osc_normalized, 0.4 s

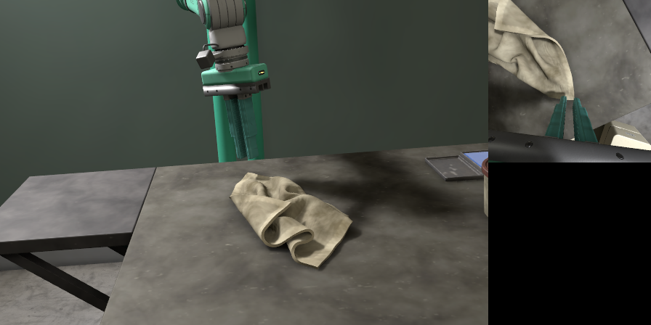R 72 -498 56, 13 0 -99, -99 -10 -13, 14. Camera 734 -1176 389, -66 66 -35, 73 68 -7

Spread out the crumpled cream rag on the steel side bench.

[0.579, -0.049, 0.236, -0.082, 0.064, 0.775, 0.67]
